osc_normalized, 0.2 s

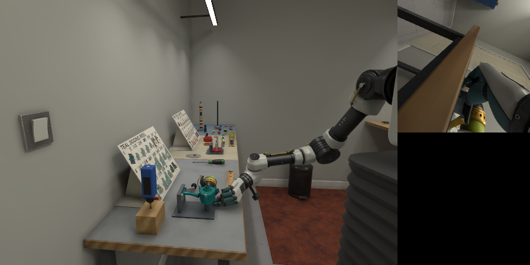R 529 -340 818, 94 -10 -33, 11 99 1, 0, tips 15 37 124, 16 57 126, 6 44 68, -10 41 61, -21 40 55. Base. Camera 699 508 1300, -12 -97 -21, -99 12 -2

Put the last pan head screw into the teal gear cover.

[-0.073, 0.022, 0.008, 0.000, 0.000, 0.000, 0.99, 0.000, 0.000, 0.000, 0.000, 0.000, 0.000, 0.000, 0.000, 0.000, 0.000, 0.000, 0.000, 0.000, 0.000, 0.000, 0.000, 0.000, 0.000]
